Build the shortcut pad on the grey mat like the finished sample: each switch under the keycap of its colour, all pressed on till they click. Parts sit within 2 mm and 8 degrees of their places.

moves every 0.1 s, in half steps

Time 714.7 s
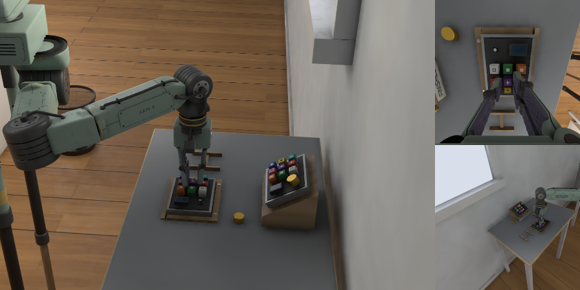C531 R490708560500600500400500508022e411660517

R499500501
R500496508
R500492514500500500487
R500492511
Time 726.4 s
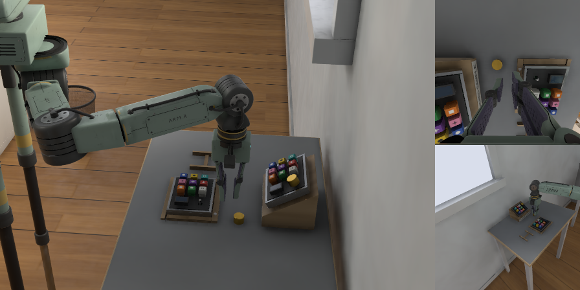C531 R513706540500600501400499507021e425659521

R531518461
R514514480
R506510494
hold
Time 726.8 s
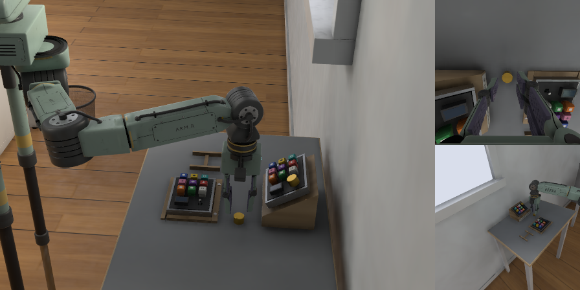C531 R517709535500600500400500507035e428661522

hold
hold
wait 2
R500516500
R500532500
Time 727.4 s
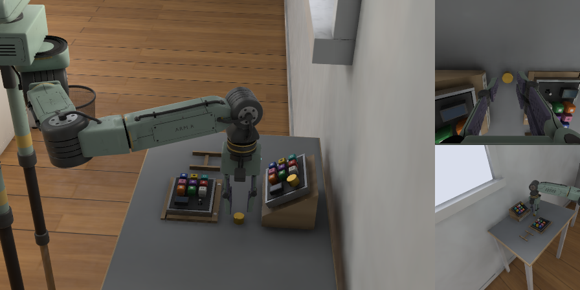C531 R517710535500600500400500507035e428661521

R500536500
R500524500
R500514500
hold
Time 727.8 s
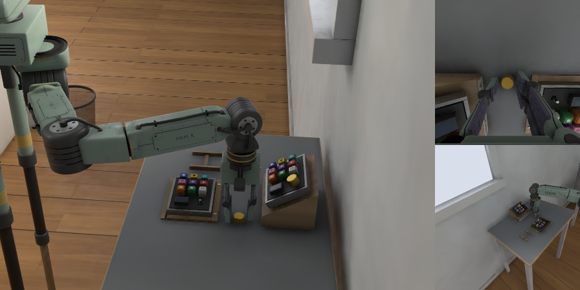C531 R517716535500600500400500507035e427664521

hold
R500500500500500500479
hold
hold
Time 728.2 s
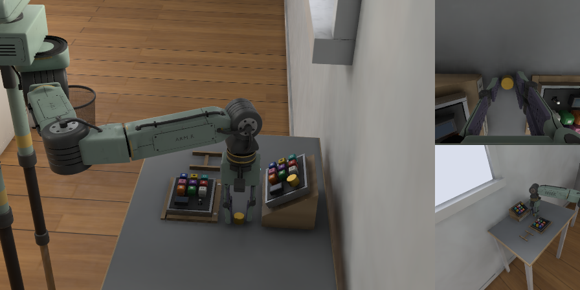C531 R517716535500600500400500507030e427665521

hold
hold
hold
hold
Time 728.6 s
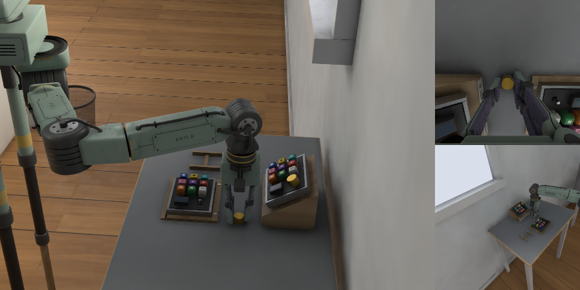C531 R517716535500600500400500507023e427665521

hold
R501496501
R501482501
R499466501e499480501
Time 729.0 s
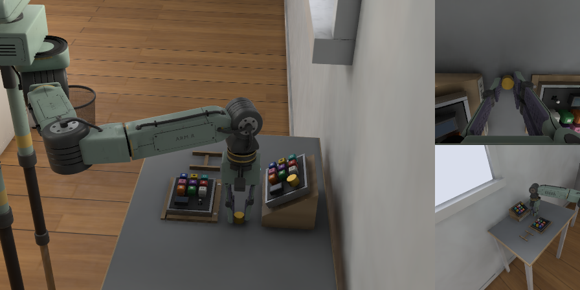C531 R517715535500600500400500507023e428664521

R487458504e494472500
R473456510
R449460520
R431460527
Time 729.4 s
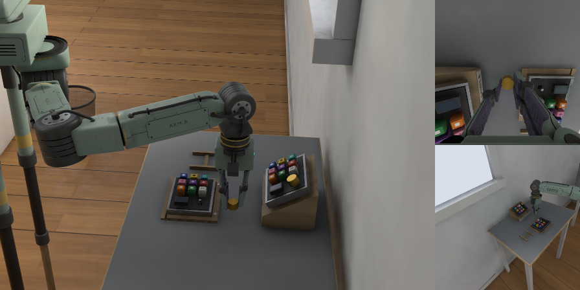C531 R511706537501600500400501507023e423659520

R423474531e436486484
R425486529e439488487
R439500524
R457506517
